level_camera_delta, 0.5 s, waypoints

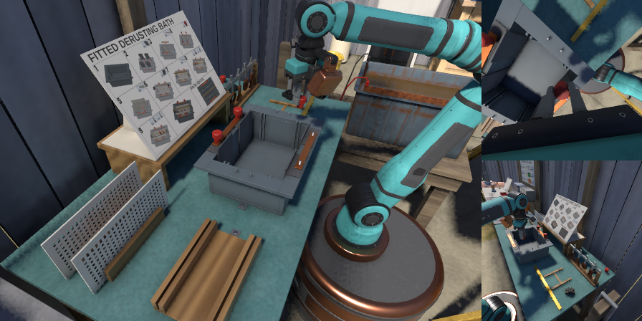R 177 425 777, 0 100 1, 87 0 49, 27. Base. Camera 639, 0 65 76, 100 0 0

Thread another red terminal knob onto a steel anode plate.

R537540438498476499474
